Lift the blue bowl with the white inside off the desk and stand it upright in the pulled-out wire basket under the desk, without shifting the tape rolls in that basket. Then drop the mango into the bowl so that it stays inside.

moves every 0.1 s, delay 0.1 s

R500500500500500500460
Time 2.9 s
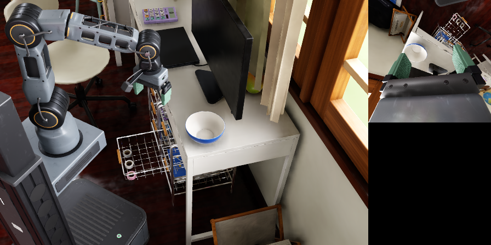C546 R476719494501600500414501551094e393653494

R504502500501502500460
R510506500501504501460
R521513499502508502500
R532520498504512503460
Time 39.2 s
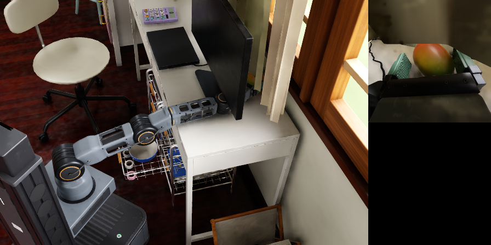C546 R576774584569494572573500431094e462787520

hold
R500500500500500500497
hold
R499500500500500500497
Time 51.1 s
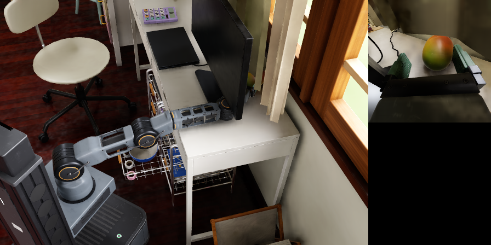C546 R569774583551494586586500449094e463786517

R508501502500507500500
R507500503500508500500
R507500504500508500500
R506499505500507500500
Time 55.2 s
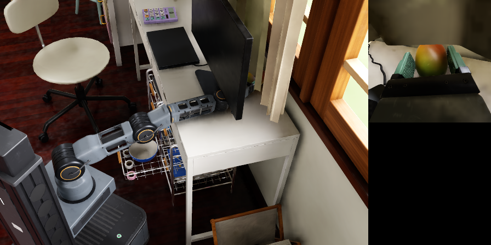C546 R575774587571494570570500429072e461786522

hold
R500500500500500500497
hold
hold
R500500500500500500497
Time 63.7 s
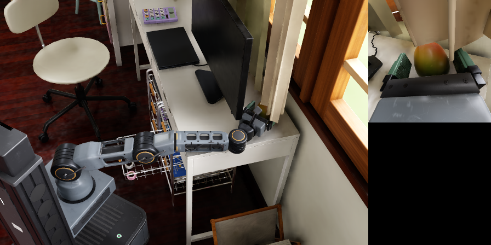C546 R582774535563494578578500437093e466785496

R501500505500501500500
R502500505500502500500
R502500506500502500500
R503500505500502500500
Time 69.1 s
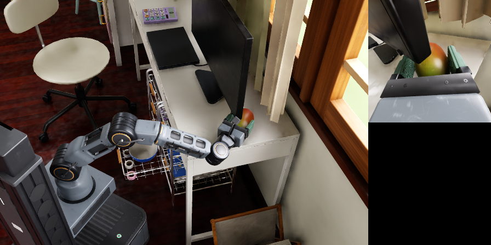C546 R557774522555496584584500445073e449752489

R482499498500498500500
R480499498500497500500
R480499497500497500500
R478499497500497500500
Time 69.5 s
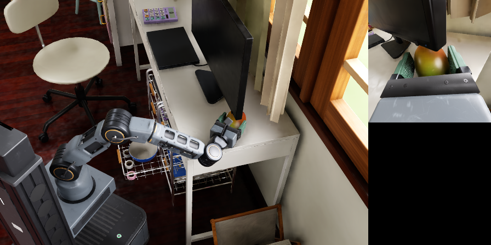C546 R550774522552496585585500448073e445749489

R475499497500497500500
R473498497500496500500
R472498497500496500500
R472499497500496500500
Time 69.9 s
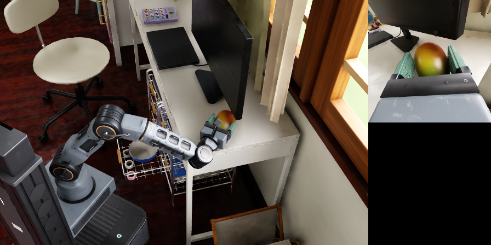C546 R537774520548496588588500452073e437742488

R472499497500495500497
R475499498500495500500
R477499498501496500500
R479499498501496500500
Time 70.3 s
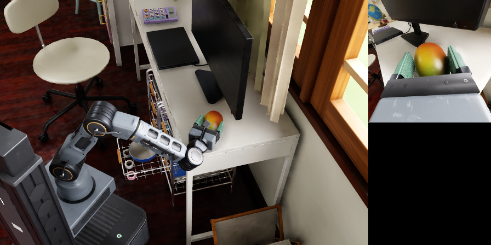C546 R527774519543497590590500457073e433739487

R481499498500496500500
R483499499500496500500
R485499499500497500500
R487499499500497500500
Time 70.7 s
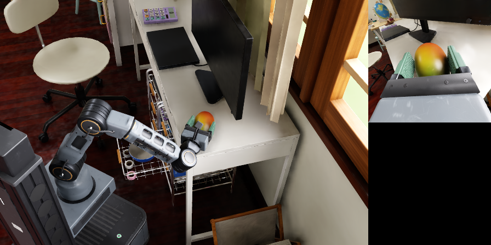C546 R519774518538497593593500462073e428736487

R489499499
R492499499500498500500
R494499500
R496499500
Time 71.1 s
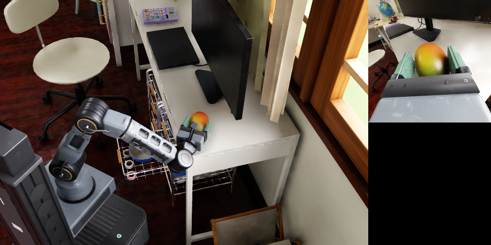C546 R515773518535497594594500465073e426735487

R496500500501499500500
hold
hold
R500500500
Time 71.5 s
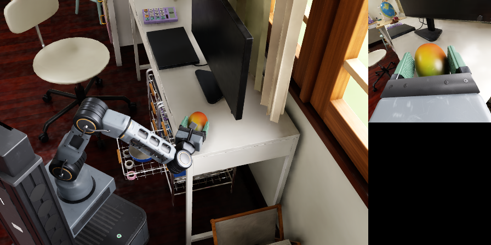C546 R514773518534496594594500466073e425734487

hold
R500500500500500500521
hold
hold
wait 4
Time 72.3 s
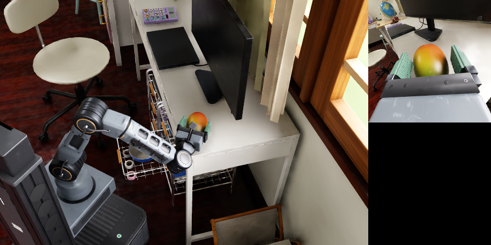C546 R514773518534496594594500466090e425734487

hold
R500500500499500500500
R499500497498500501500
R498500495496500501500
R498500494491499503500
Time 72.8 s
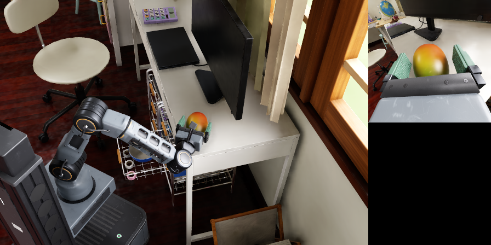C546 R514774517534498594594500466094e425734487

R498499495486499504500
R498497495483498504500
R498497495483498505500
R498496495483499505500
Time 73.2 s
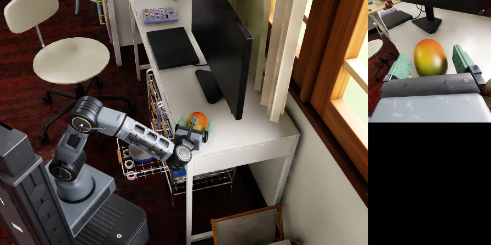C546 R513773515532519593595498468094e421732487

R498496496482499505500
R499495497482498505500
R499494498482499505500
R499494499482499505500
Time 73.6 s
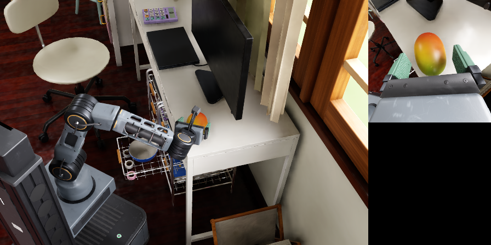C546 R513771514528542586595498470094e419731488

R500493499483499505500
R501493500483498505500
R500493501483498505500
R500494502482499505500
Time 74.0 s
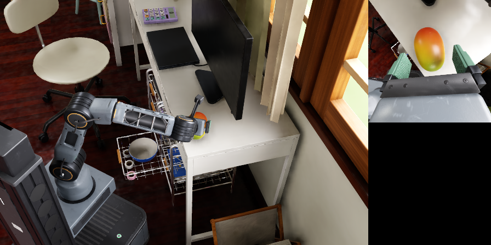C546 R512768513522567571596497473094e419731490

R501494502482499504500
R501494504483499504500
R502494504483499505500
R502494505482498505500
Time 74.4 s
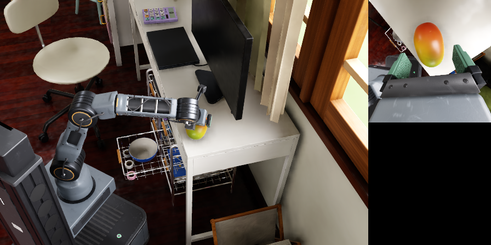C546 R513766514517582554597497474094e420732492

R502495506482498505500
R501496507483499505500
R501497507483499505500
R502497507483499505500
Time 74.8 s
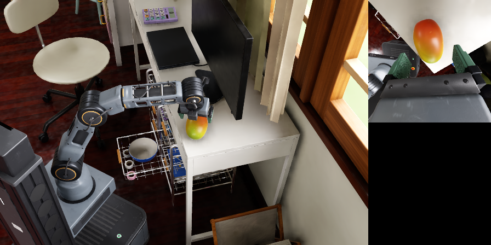C546 R513763517509595529597498477094e428736498

R502498507483498504500
R502499506486498504500
R501499506488499504500
R501500504492500502500
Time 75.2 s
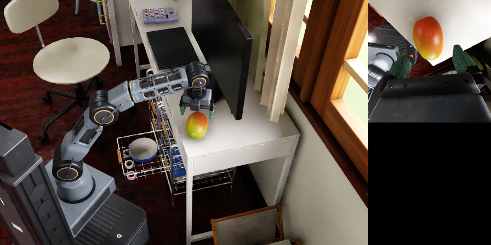C546 R514762519502600507598500479094e436741503

R501500503495500501500
hold
hold
hold
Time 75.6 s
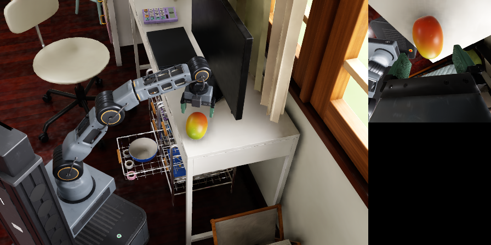C546 R515762520500600500598500479094e437742505

hold
hold
R498508499500499500500
R497516498
R497525498500499500500
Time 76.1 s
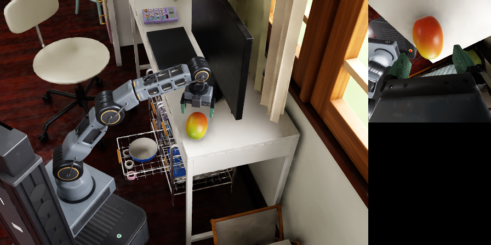C546 R514764520500600500598500480094e436742504

R498531499500499500500
R498532499
R499529500
R500521500
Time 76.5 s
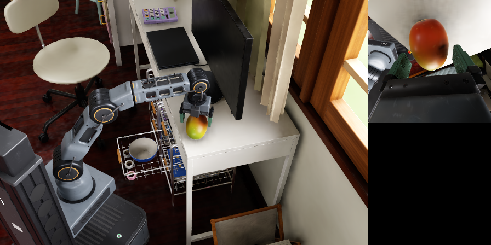C546 R513776520500600500598500481094e432738503

R500514500
R500507500
hold
hold
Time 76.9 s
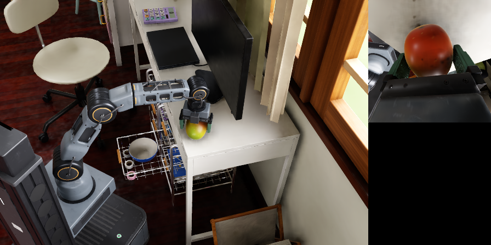C546 R513783520500600500598500481094e431738503

R500499500500500500497
hold
hold
R500500500500500500497
hold
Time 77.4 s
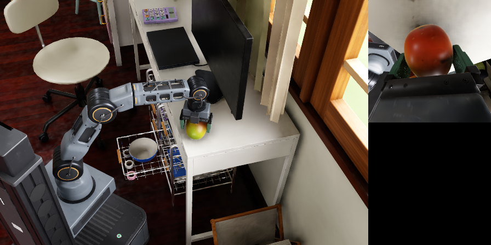C546 R513783520500600500598500481091e431738503

R500500500500500500497
hold
R500500500500500500497
hold
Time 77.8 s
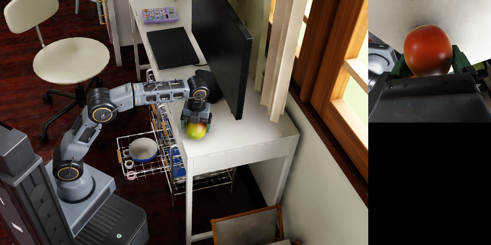C546 R513783520500600500598500481085e431738503

R500500500500500500497
hold
R499500500500500500497
hold
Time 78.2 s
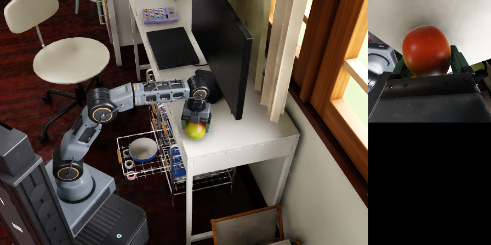C546 R513783520500600500598500481079e431738503

R500500500500500500497
R500500500500500500497
R500500500500500500497
R500500500500500500497
hold
R500500500500500500497
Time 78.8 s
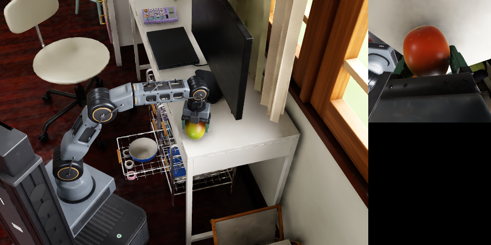C546 R513783520500600500598500481076e431738503

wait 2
R500492500500500500497
R500483500
R500474500
R500470500
R500474500
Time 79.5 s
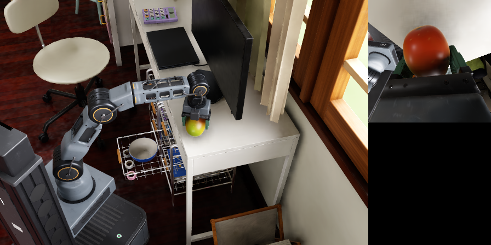C546 R513775520500600500598500481076e432739503

R500481500
R500491500
hold
R500499500
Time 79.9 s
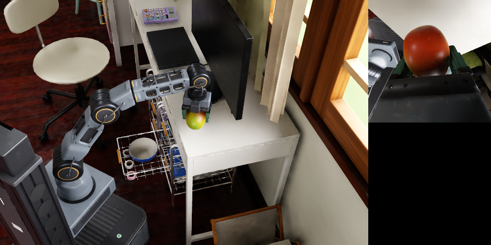C546 R513769520500600500598500481076e433739503

hold
R499499501500499500500
R493499505500497500500
R484499510500494500500
R472499518500489500500
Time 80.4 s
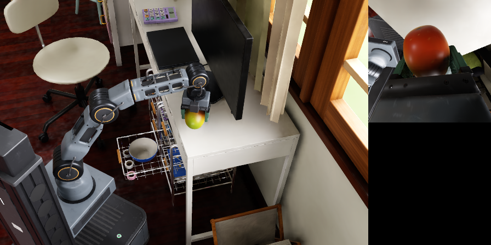C546 R511769521500600500599500484076e432739504

R462500526500485500500
R456502531500483500500
R455505532500482500500
R456508532500482500500
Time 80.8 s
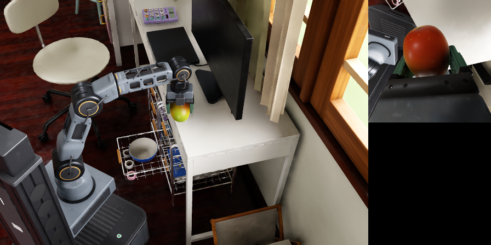C546 R495770532500600500600500506076e419732504

R456510533500482500500
R458513534501482500500
R460516535501482501500
R462521535500482501500
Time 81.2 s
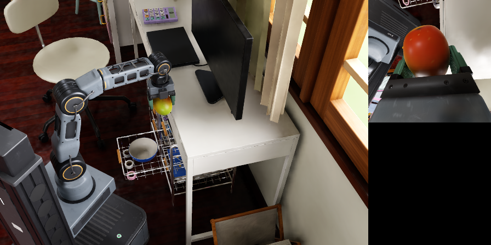C546 R475777548500600500594499535076e404727503

R466525535500482501500
R469530534500482500500
R474534534500482500500
R478538533500482501500
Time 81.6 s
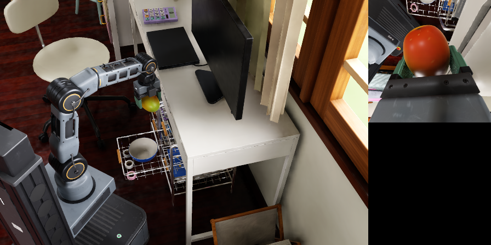C546 R462790563501600500581500559076e402727506

R482542531501482501500
R485545529501482500500
R487546528500482500500
R489548525500482500500
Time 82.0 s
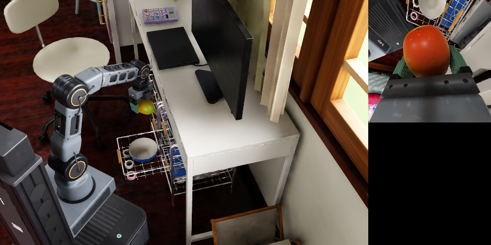C546 R455808575500600500563500578076e406730514

R490550522500482500500
R491551519501482501500
R493552517501482501500
R495554513500482500500
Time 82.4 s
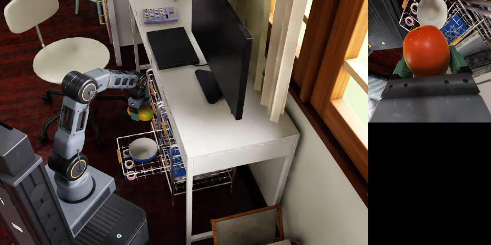C546 R451830584500600500540500592076e411735525

R496555509500482500500
R498555505500482500500
R500555502501482500500
R500556500501481500500
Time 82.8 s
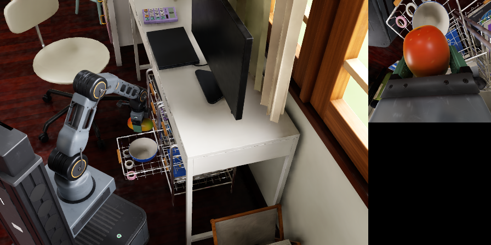C546 R450854587500600500514500599076e417744537

R501555499500482500500
R501552500500484500500
R501546500500487500500
R500538499500492500500
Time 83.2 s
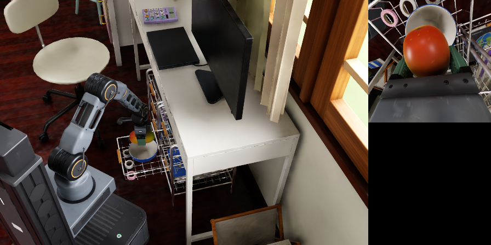C546 R450876587500600500490500600076e424757547

R500531499
R500521500
R500515500
R500507500
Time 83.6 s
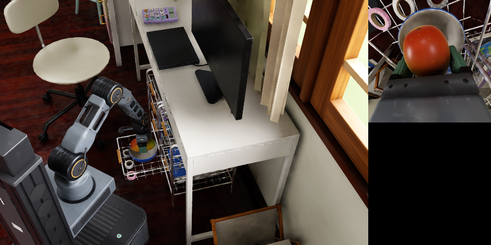C546 R450887587500600500488500599076e426764551

hold
hold
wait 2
R501504501
R501510502
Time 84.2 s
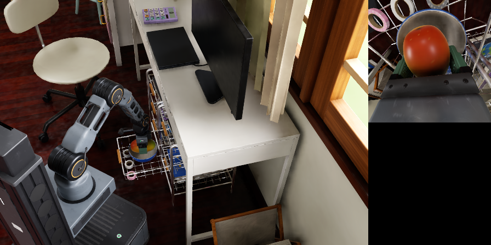C546 R450888587500600500488500599076e427765552

R501515502
R500516502
R500514500
R500510500
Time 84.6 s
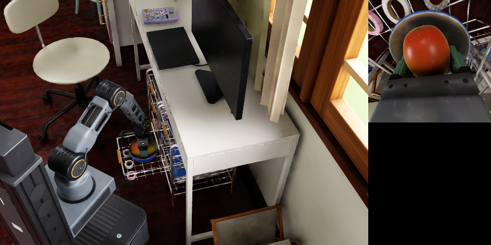C546 R450894587500600500488500599076e428770554

hold
R500500500
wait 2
R500500500500500500512
hold
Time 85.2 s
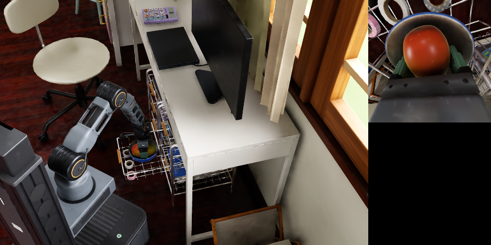C546 R451896587500600500488500599076e428772555

hold
hold
hold
hold
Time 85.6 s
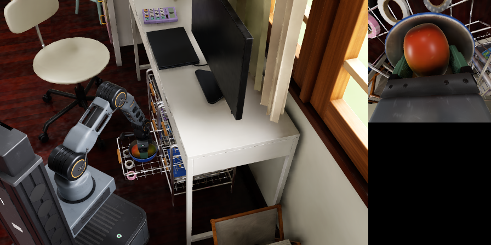C546 R451896587500600500488500599087e429772555

R500499499
R500494500
R500486500
R500478500
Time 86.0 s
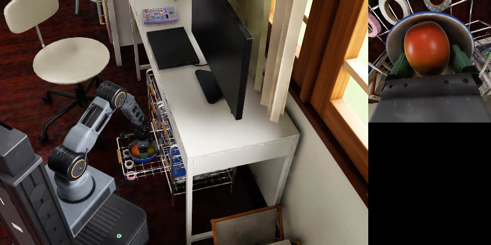C546 R451894587500600500488500599088e428770554

R500472500500500500506
R500468500
R500464501
R500458500
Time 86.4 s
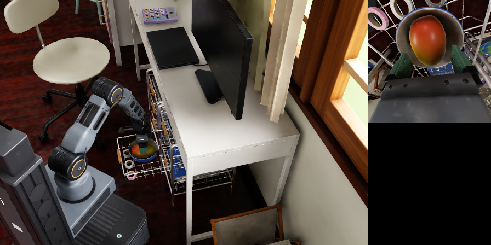C546 R451884587500600500488500599091e426763550

R500454500
R500458500
R500465501
R500476500
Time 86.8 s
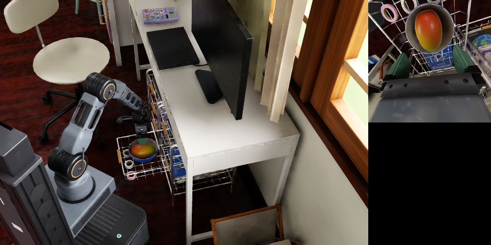C546 R450866587500600500488500599094e421751543

R500486500
R500494500
hold
hold
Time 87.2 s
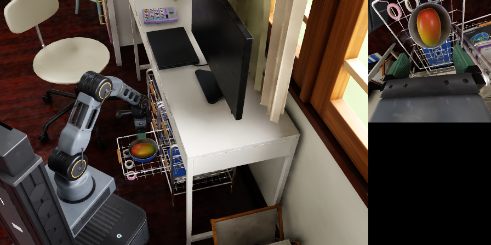C546 R450859587500600500488500599094e419747540

hold
hold
hold
hold
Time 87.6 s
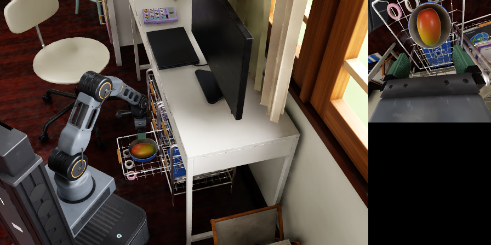C546 R450859587500600500488500599094e419747540

hold
hold
hold
hold
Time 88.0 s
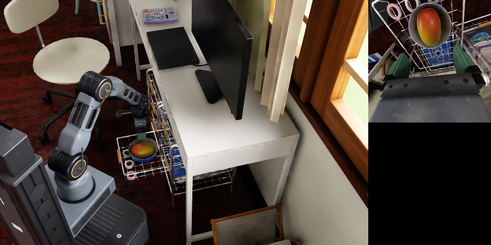C546 R450859587500600500488500599094e419747540

done
